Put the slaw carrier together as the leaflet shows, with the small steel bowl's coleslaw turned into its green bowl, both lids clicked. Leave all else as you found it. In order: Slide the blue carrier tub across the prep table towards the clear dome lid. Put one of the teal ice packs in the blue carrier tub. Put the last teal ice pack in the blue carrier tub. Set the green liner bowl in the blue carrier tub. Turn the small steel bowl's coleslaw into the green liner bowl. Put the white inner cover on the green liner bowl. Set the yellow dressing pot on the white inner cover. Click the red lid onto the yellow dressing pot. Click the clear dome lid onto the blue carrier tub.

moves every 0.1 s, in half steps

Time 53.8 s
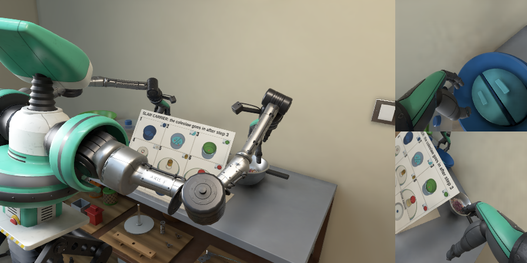C520 R550598470500600500496500600096t515488623i521606624m504606625r488607622l472604602e508593393 L461618598482598509455500411054t515488625i524419626m506418625r490460566l478460559e376565547

hold
hold
hold
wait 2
L472500508504494498500t500496500i500505500m500505500
L443498517506488494500
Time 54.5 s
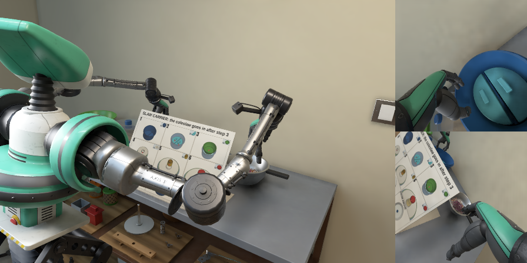C520 R550598470500600500496500600096t515488623i521606624m504606625r488607622l472604602e508593393 L457619599483598510458502409050t515486625i524421626m506421625r490460566l478460559e374564548

L415496527509482489500t500500499i500501500m500501500
L400496532511480489500t500495499i500502499m500502499r500500499e409486519
L392498532511478489500t500498500i500501500m500501500r499500500e402490511
L392498532511478489500t500497500i500503500m500502500e402496505
L394500532512478491500t501492499i500505500m500505500r500500498l501500498e408504501
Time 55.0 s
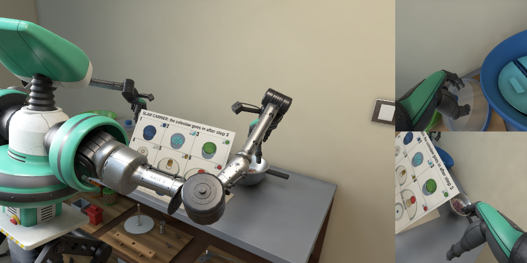C520 R550598470500600500496500600096t515488623i521606624m504606625r488607622l472604602e508593393 L430618608491598518476516404043t515482624i524424625m506424625r490460566l478460559e349562552

L394500532514478491500t500501500i499500500m500500501r501500500l501501500e414504495
L394498532514478491500t500502500i500499500m500499500
L394502532514480493500i500497500r500500501
L394502532514480493500l500500501
L394506532516478493500e427520480
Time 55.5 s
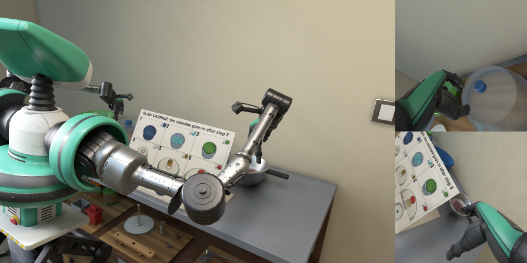C520 R550598470500600500496500600096t515488623i521606624m504606625r488607622l472604602e508593393 L402618617494595530497529404044t515483624i524424625m506424625r490460566l479461559e326566550

L396510532516478495500e435516478
L398516532516480495500
L398520532516480495500
L401524530514482497500
L419520525512484497500
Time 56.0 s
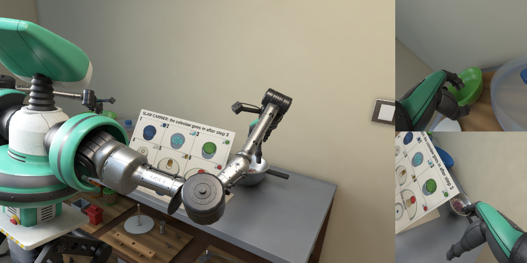C520 R550598470500600500496500600096t515488623i521606624m504606625r488607622l472604602e508593393 L375623626492591541515542410044t515483624i524423625m506424625r490460566l479461560e310573543

L441514517510488499500
L468506510506494500500
L490502503
hold
hold
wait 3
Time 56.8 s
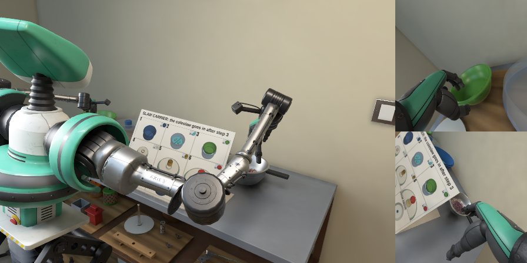C520 R550598470500600500496500600096t515488623i521606624m504606625r488607622l472604602e508593393 L369624628491589544519545413044t515483624i524423625m506424625r490460566l479461560e306575541

L502514504t500496500i500504500m500504500
L504530508i500502500m500502500l500500499
L503536510500498502500t500498500l500499500
L501534512t500498500i500501500m500501500l500499500
L499530512t500493499i500504499m500504499r500500498l500500499
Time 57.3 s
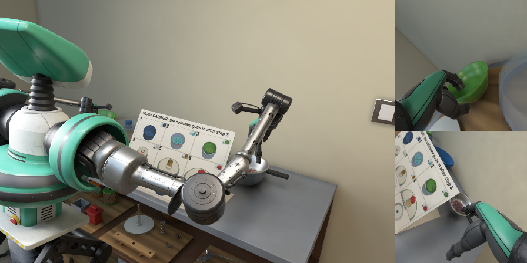C520 R550598470500600500496500600096t515488623i521606624m504606625r488607622l472604602e508593393 L370631630490589544519545413038t515479624i524426625m506426625r490460566l479461559e309576543

L499524512502500500500t500499500i500501500m500501500r499500500l500501500
L498514508t500495500i500503500m500502500r500500499l500500499
Lt500503501i500500501m500499501r500500501l500500501
hold
Li500499500
Lt500497500i500503500m500503500l501500500
Lt500494500i500506500m500505500
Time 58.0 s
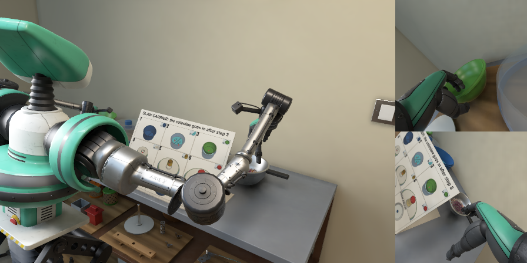C520 R550598470500600500496500600096t515488623i521606624m504606625r488607622l472604602e508593393 L369635632490589545519546413034t515478625i524429625m506428625r490460566l478461560e311577544

Li500505500m500505500
Lt500495500i500506500m500505500
Lt500495500i500506500m500505500
Lm500505500
Lt500496500i500506500m500505500
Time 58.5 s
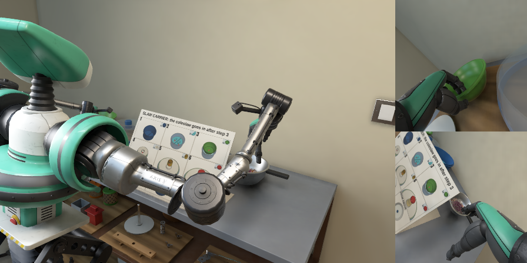C520 R550598470500600500496500600096t515488623i521606624m504606625r488607622l472604602e508593393 L369635632490589545519546413017t515469625i524438626m506436625r490460566l479461559e311577544

Lt500495500i500506500m500505500
Lt500495500i500506500m500505500
Lt500495500i500506500m500505500
Lt499495500i500501500m500506500
Lt499499500i500499499m500506500
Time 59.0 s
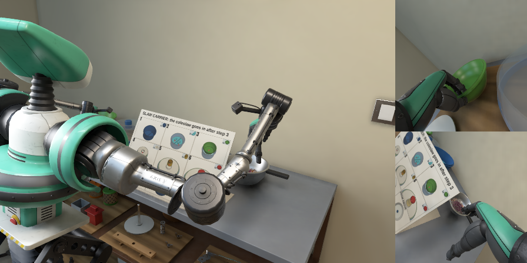C520 R550598470500600500496500600096t515488623i521606624m504606625r488607622l472604602e508593393 L369635632490589545520546413005t515464625i524444626m506443626r490460566l479461559e311577544

Lt500495498i499505498m500502498
Lt501487495i498510497m499505496r500500498l500500498
Lt502480492i498512497m499508495r500500497
Lt503480492i498511496m499509495l501500497
Lr500500497
Lr500500497l501499498
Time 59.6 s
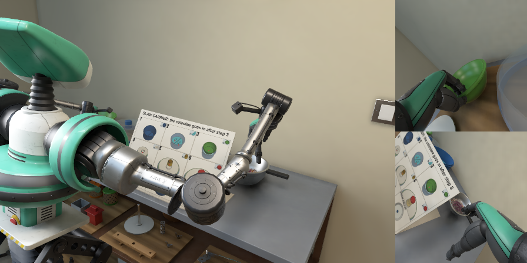C520 R550598470500600500496500600096t515488623i521606624m504606625r488607622l472604602e508593393 L369635632490589545519546413001t515461624i525446626m506445625r490460563l479461557e311577544

L500498498t502482493m500508496l500500498
L500490498504500500500i497511496r500500497l500500498
L500480498510500501500
L500466498518500505500r500499497l500499498
L502454496524500507500
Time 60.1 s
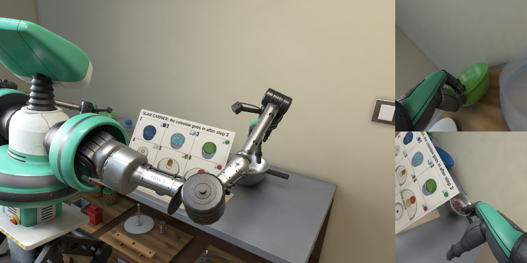C520 R550598470500600500496500600096t515488623i521606624m504606625r488607622l472604602e508593393 L369630631488585552519553417000t515460623i525447626m507445625r490460559l479460554e310577543

L502454496526500507500
L502460498522500505500r500499498l500499498
L500476498514500503500
L500490500
Lt504483493m499510495r499498499
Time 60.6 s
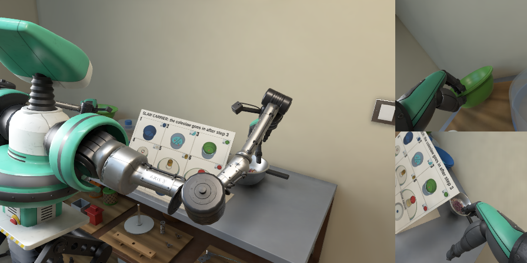C520 R550598470500600500496500600096t515488623i521606624m504606625r488607622l472604602e508593393 L369622631485575564517566427000t514460623i525447626m507444625r490459556l478459551e309578543

hold
hold
L511486481500516500500
L522470463500536500500
L529454446500552498500t504484494i496511495
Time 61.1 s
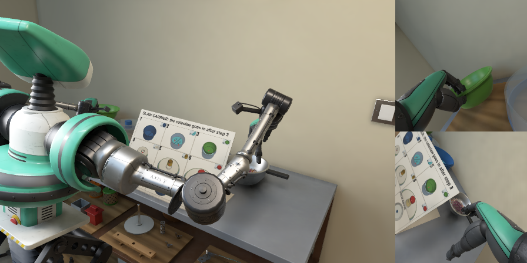C520 R550598470500600500496500600096t515488623i521606624m504606625r488607622l472604602e508593393 L372619628493576565507565425000t515460623i525447626m507444625r490457556l478459551e303578539

L536448434500562498500
L540444430500568498500
L542442432500570500500
L544442431500570498500
L544444433502568498500
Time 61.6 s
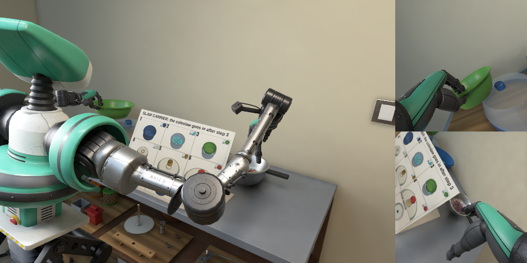C520 R550598470500600500496500600096t515488623i521606624m504606625r488607622l472604602e508593393 L384605610530576557464565433000t515460623i523446626m507445625r490457556l478459551e287585522

L537452444502556498500
L530460458502544498500
L528466464500540498500
L540468462500540496500
L556470457500540496500
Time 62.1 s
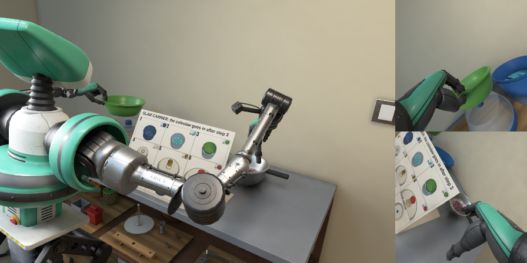C520 R550598470500600500496500600096t515488623i521606624m504606625r488607622l472604602e508593393 L394595597552576540439565455000t515460623i523446626m507445625r490457556l478459551e286584519

L568478456500536498500
L578490462500528500500
L586506469500518500500
L595518475
L595524479500500498500
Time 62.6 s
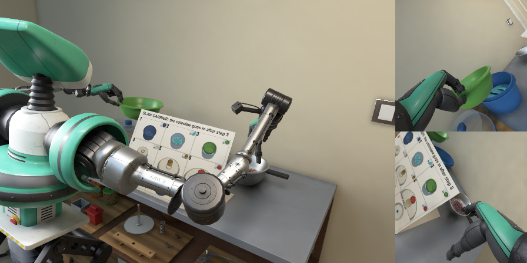C520 R550598470500600500496500600096t515488623i521606624m504606625r488607622l472604602e508593393 L416595587559576528431565468000t515460623i523446626m507445625r490457556l478459551e295580531

L593524481500496498500
L591524483502494498500e567516554
L595526485502494498500
L591526487500494498500
L575518488
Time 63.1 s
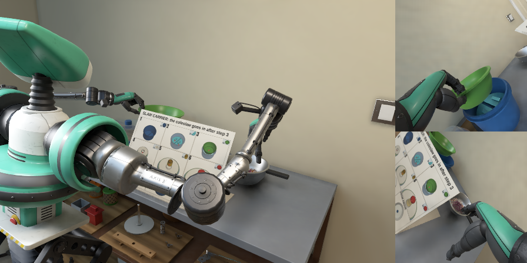C520 R550598470500600500496500600096t515488623i521606624m504606625r488607622l472604602e508593393 L441602583558576529432565466000t515460623i523446626m507445625r490457556l478459551e313584546

L550512491502496498500
L522504497
L504498500
hold
hold
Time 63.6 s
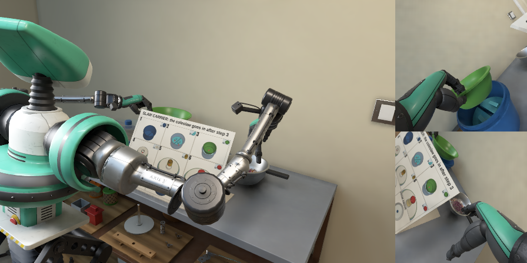C520 R550598470500600500496500600096t515488623i521606624m504606625r488607622l472604602e508593393 L448604582558576531433565465000t515460623i523446626m507445625r490457556l478459551e319587549

hold
L500498500500500498500
hold
hold
L506518508500500502500t504485494
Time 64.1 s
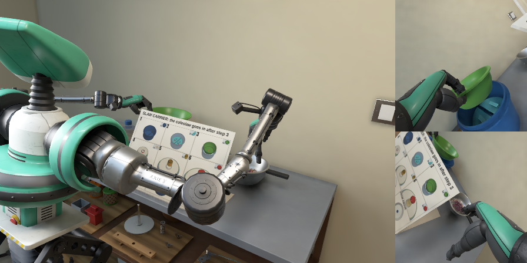C520 R550598470500600500496500600096t515488623i521606624m504606625r488607622l472604602e508593393 L448604582558575530433566465000t515460623i523446626m507445625r490457556l478459551e319587549

L515538513498500504500
L515548511
L508550508
L502544504500500500500
L500536500e504512500
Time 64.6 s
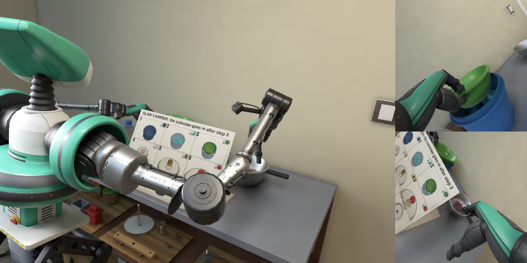C520 R550598470500600500496500600096t515488623i521606624m504606625r488607622l472604602e508593393 L451616584556577529432564464000t515460623i523447625m507445625r490457556l478459551e323592549

L500526500498500504500e502500502
L500520500495500510500e508486506
L502512502489500521500
L504504502486500529500
L504500502484500533500
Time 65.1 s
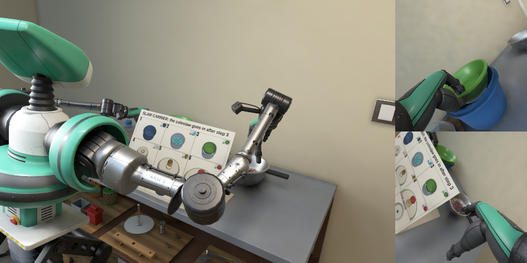C520 R550598470500600500496500600096t515488623i521606624m504606625r488607622l472604602e508593393 L451621584546586524424552460000t516462624i522448625m506446624r490457556l478459551e326586551

L502500502482500533500
L502498504482500533500
L504498502486500531500i499509497m499506498
L504500500491500521500
Lt502480493m499505498
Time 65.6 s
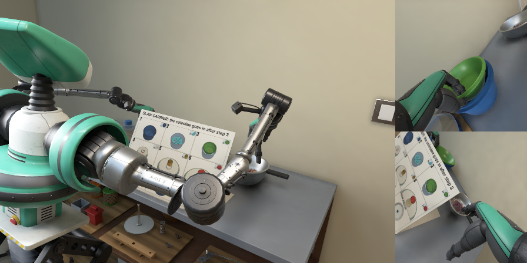C520 R550598470500600500496500600096t515488623i521606624m504606625r488607622l472604602e508593393 L451621584523597512414526456001t517464624i523448625m506447624r490457556l478459551e335576553

L498500500498500502500t502481494
hold
L500500500
Lt501486495i499507497m500504498
Lt500495498i500502499m500501499
Lt500501500i500499500m500499500
Lt500501500i499499500m500499500
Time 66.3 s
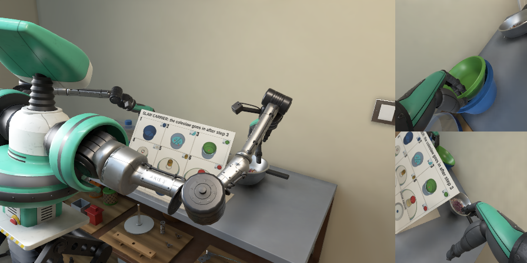C520 R550598470500600500496500600096t515488623i521606624m504606625r488607622l472604602e508593393 L450621584522597511414525455004t516465625i524447626m506446624r490457556l478459551e335576553

Lt500501500i500498500m500498500
Lt500502500i500497500m500497500
Lt500505500i500492500m500494501r500501501l500501501
Lt499512500i500486500m500488501r500501502l501502503
Lt499520499i500483500m500484501r500502506l501502505
Lt498522499i500487500r500501504
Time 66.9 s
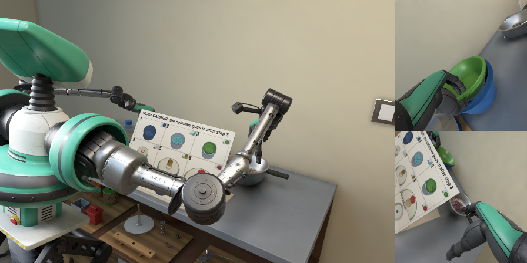C520 R550598470500600500496500600096t515488623i521606624m504606625r488607622l472604602e508593393 L451621584522597511414525455022t516470623i524433625m506433625r490459558l479461554e335576553

Lt498522499
Lt498519500m501497500r500502503l500500502
Lt499517500r500502503
Lt499514501r500501503l500500502
L498506500r500500502
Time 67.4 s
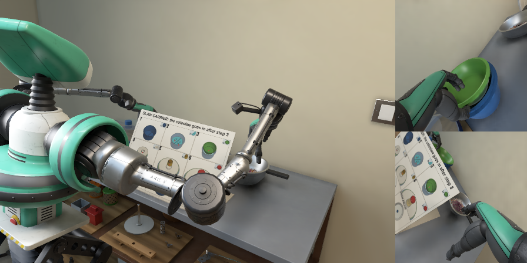C520 R550598470500600500496500600096t515488623i521606624m504606625r488607622l472604602e508593393 L451620584522597511414525455044t515485622i523426625m507426625r490461564l478461557e335576553

L498506500500500502500t499510502l501500502
Lt499508501r500499501
Lt499507501r500499501
L496506500t499507501
L496502500t499506501
L494496498
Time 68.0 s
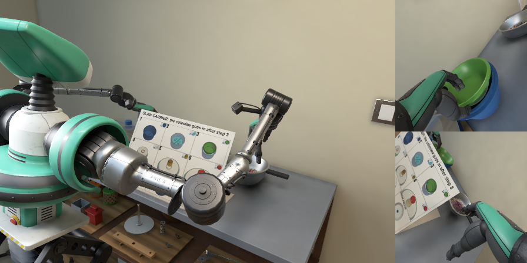C520 R550598470500600500496500600096t515488623i521606624m504606625r488607622l472604602e508593393 L451620584522597511414525455044t516485624i523426625m507426625r490460566l479461559e336576553

L490476495t498505501e490486497
L488456495e488476495
L488446495t500493500
L490454493t501491500
L496474494t501492499
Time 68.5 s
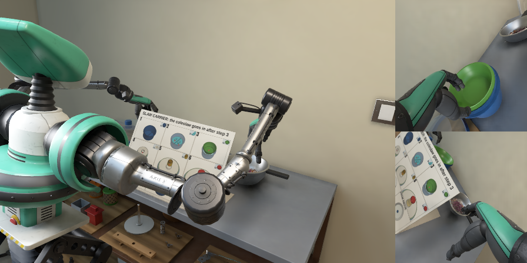C520 R550598470500600500496500600096t515488623i521606624m504606625r488607622l472604602e508593393 L448610583522597511414525455044t515485625i523426625m507426625r490460566l479461559e333571552

L500490500
Lt500498500
Lt500499500
hold
hold
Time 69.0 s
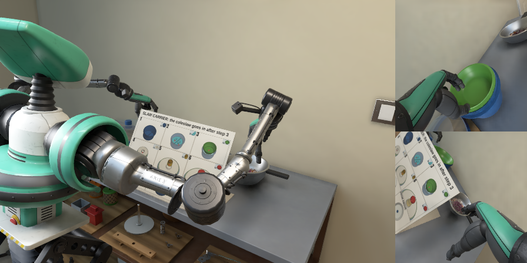C520 R550598470500600500496500600096t515488623i521606624m504606625r488607622l472604602e508593393 L448609583522597511414524455040t515481624i523426625m507426625r490460566l479461559e333571552

R505514514508496500500t500502501i500498501m500497500r500497500l500498501
R510532532516492501500t500508501i500492501m500492500r500492500l500494503
R515548549522486503500t500511501i500489501m500488500r500488500l500492504 L500500500
R517556559526484503500t500512500i500487500m500488500r500488500
R520562563530484502500t500512500i500489500m500488500r500488500l500496502
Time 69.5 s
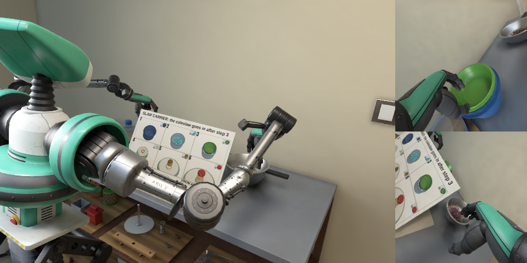C520 R553609482497598517486482597077t515501624i521592625m504593625r488593622l472596606e508601398 L448609583522597511414524455040t515481624i523426625m507426625r490460566l479461559e333571552

R520564563530482504500t500513500i500488500m500488500r500488500l501493503
R520564563530482506500t500514500i500488500m500488500r500488500l501488503
R520562563528484506500t500505500i500499500m500499500r500495500
R517550551522488505500t501518498i500492499m500496499r500495500l500491500
R512536535516492503500t500501500i500496500m500496500r500497500l500499500
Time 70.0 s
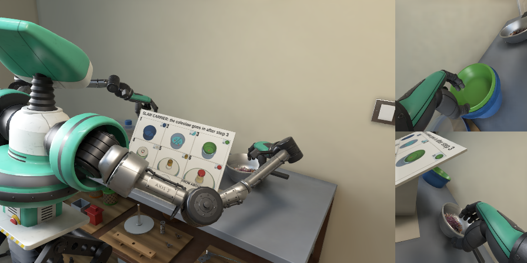C520 R558624498488591540474458587046t516519624i521579625m504582625r488580622l473582609e507613413 L448609583522597511414524455040t515481624i523426625m507426625r490460566l479461559e333571552

R505518518508496502500t500507500i500494500m500496500l500497500
Rt501520495i500487498m500491499
Rt500497500i500501500m500498500r500499500
hold
hold
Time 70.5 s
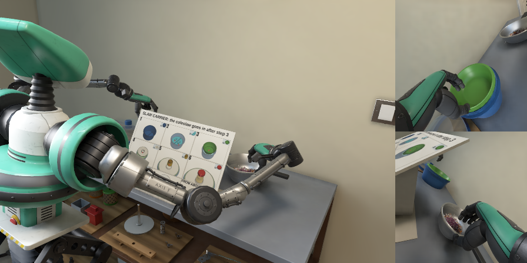C520 R558626500487590541473456586042t515519624i521576625m504576625r488578622l473580609e507614416 L448609583522597511414524455040t515481624i523426625m507426625r490460566l479461559e333571552

hold
hold
hold
R498520500t500503500i500497500m500498500r500497500l500498500
R496540502t500505500i500498500m500499500r500496500l500495500
R494550506t501519497i500491499m500495499
